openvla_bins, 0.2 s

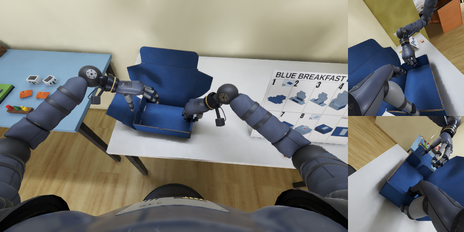R 83 18 687, 1 48 88, -99 -12 8, 6, tips 15 36 124, 21 58 125, 4 57 124, -12 57 122, -27 57 109. L -127 -47 632, 30 55 78, -94 29 16, 96, tips 15 12 123, 21 -105 124, 4 -106 125, -12 -106 121, -27 -101 104. Base. Head -1 58. Camera 636, 0 -53 -85

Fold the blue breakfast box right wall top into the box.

128 128 128 128 128 128 0 128 128 128 128 128 128 128 128 128 128 128 128 128 128 128 119 131 131 129 169 141 255 128 128 128 128 127 128 128 128 128 128 127 128 128 128 128 128 128 128 128 128
